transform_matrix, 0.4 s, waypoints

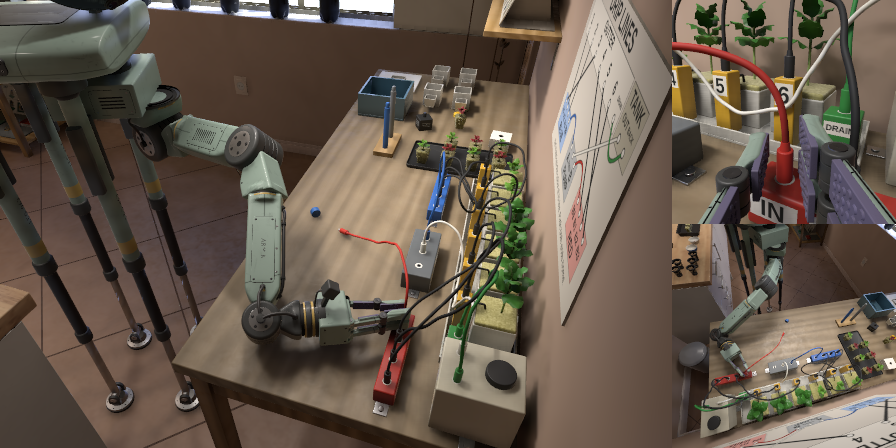R 750 -551 60, 100 6 -4, 7 -100 2, 21. Base. Camera 610 -1104 724, 4 78 -63, 100 -6 -1
matrix: 0.042 0.065 0.997 0.750 0.026 -0.998 0.064 -0.551 0.999 0.023 -0.043 0.060; gripper: 0.021
base: 0.000 0.000 0.000

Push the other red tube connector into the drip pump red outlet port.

matrix: 0.043 0.064 0.997 0.706 0.028 -0.998 0.063 -0.537 0.999 0.025 -0.045 0.078
base: 0.000 0.001 0.000
